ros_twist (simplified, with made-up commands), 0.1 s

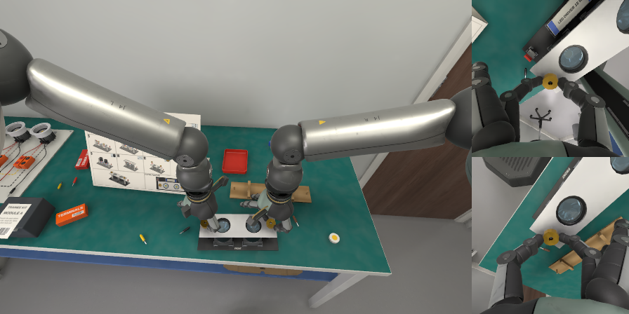R 430 -104 915, 0 0 -100, 73 69 0, 22, tips 0 -20 144, 23 98 133, 0 20 146, -23 95 136. L 432 88 914, -1 0 -100, -72 -69 1, 22, tips 0 21 144, 23 -97 134, 0 -19 146, -23 -98 133. Base. Head 0 48. Camera 136 0 1529, 67 0 -75, 0 -100 0

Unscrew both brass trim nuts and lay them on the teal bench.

right_twist: {linear: {x: -0.003, y: -0.002, z: -0.001}, angular: {x: 0.00, y: 0.00, z: 1.98}}
right_gripper: {position: 0.007}
right_thumb: {thumb_x: 0.000, thumb_y: 0.017, thumb_z: -0.005}
right_index: {index_x: 0.000, index_y: -0.020, index_z: 0.016}
right_middle: {middle_x: 0.000, middle_y: 0.000, middle_z: 0.000}
right_ring: {ring_x: 0.000, ring_y: -0.012, ring_z: 0.011}
left_twist: {linear: {x: 0.000, y: 0.004, z: 0.003}, angular: {x: 0.05, y: 0.01, z: 1.99}}
left_gripper: {position: 0.007}
left_thumb: {thumb_x: 0.000, thumb_y: 0.000, thumb_z: 0.000}
left_index: {index_x: 0.000, index_y: 0.027, index_z: 0.017}
left_middle: {middle_x: 0.000, middle_y: -0.009, middle_z: 0.011}
left_ring: {ring_x: 0.000, ring_y: 0.019, ring_z: 0.017}
cmd_vel: {linear: {x: 0.000, y: 0.000}, angular: {z: 0.00}}
head: {pan: 0.00, tilt: 0.00}
